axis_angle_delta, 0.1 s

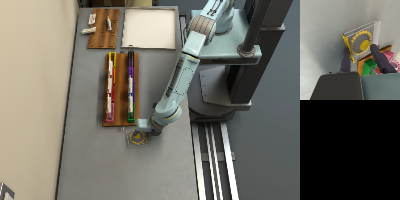R 436 613 16, 45 7 -89, 88 15 45, 46. Base. Camera 440 1237 1281, -2 -53 -85, -100 3 0

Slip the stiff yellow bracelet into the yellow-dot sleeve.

position: -0.2 -0.5 0.0; rotation: 0.17 -0.99 0.00 11.6
base: 0.0 0.0 0.0
